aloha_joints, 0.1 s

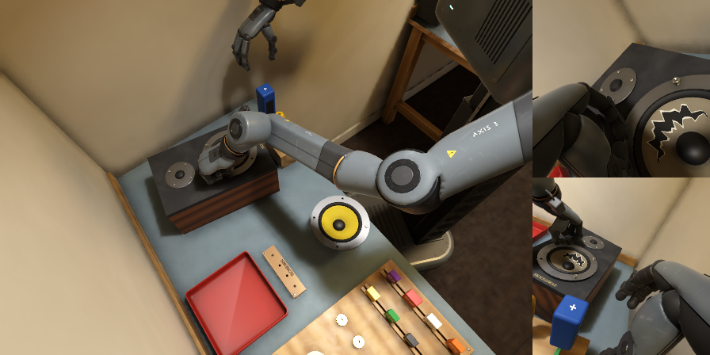R joints -10 38 3 123 52 -66 4, 494 -296 273, 2 25 -97, 96 26 9, 64, tips 16 6 123, 27 87 125, 6 87 125, -16 88 121. L joints 53 16 -73 63 22 -55 74, 665 -24 160, 0 0 -100, -100 3 0, 0, tips 18 -37 107, 25 -56 110, 6 -44 69, -13 -42 61. Torso joints 860. Base. Camera 558 442 928, -2 -48 -87, -98 19 -9
[0.925, 0.278, -1.283, 1.093, 0.376, -0.965, 1.288, 0.00, 0.018, -0.037, 0.107, 0.025, -0.056, 0.110, 0.006, -0.044, 0.069, -0.013, -0.042, 0.061, -0.171, 0.662, 0.046, 2.147, 0.905, -1.145, 0.069, 0.67, 0.016, 0.006, 0.123, 0.027, 0.087, 0.125, 0.006, 0.087, 0.125, -0.016, 0.088, 0.121, 0.860, 0.000, 0.000, 0.000]

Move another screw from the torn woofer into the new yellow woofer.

[0.924, 0.296, -1.275, 1.127, 0.374, -0.982, 1.287, 0.00, 0.018, -0.037, 0.107, 0.025, -0.053, 0.107, 0.006, -0.044, 0.067, -0.013, -0.042, 0.061, -0.175, 0.661, 0.047, 2.153, 0.903, -1.145, 0.071, 0.68, 0.016, 0.006, 0.124, 0.028, 0.087, 0.125, 0.006, 0.087, 0.125, -0.016, 0.088, 0.121, 0.860, 0.000, 0.000, 0.000]
